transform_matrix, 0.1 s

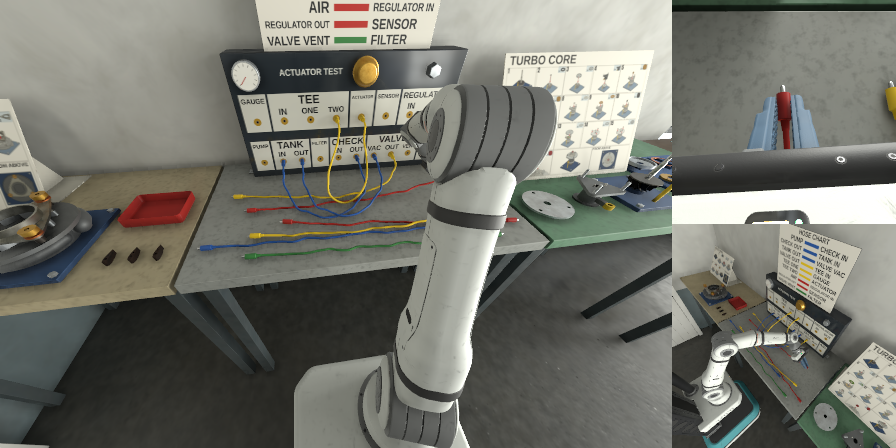R 573 -307 896, 7 -70 -71, -99 -12 1, 12. Base. Camera 5 139 1278, 72 -10 -69, -14 -99 0
matrix: 0.088 -0.993 0.075 0.573 -0.709 -0.115 -0.696 -0.307 0.700 0.008 -0.714 0.896; gripper: 0.012
base: 0.000 0.000 0.000

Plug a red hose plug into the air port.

matrix: 0.196 -0.963 0.186 0.576 -0.686 -0.270 -0.676 -0.306 0.701 0.005 -0.713 0.910; gripper: 0.000
